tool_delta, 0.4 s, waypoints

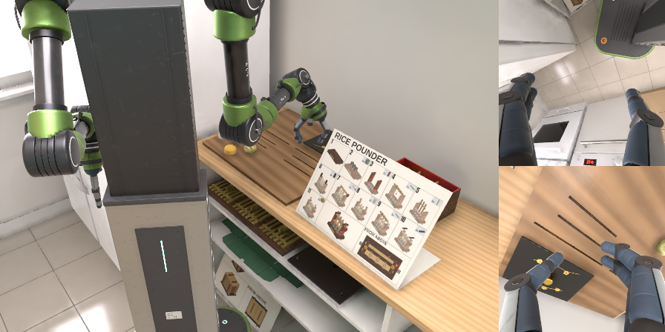R 203 865 1458, -5 100 5, -98 -6 17, 54, tips 0 -36 146, 12 35 146, -12 35 147. L -489 864 1194, -3 97 25, 12 25 -96, 126, tips 0 75 145, 12 -74 147, -12 -74 147. Base. Camera 987, -1 56 83, 100 2 0

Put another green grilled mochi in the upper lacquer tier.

R470632534504503431500t500500500i500501500m500501500 L500500500 B500500500
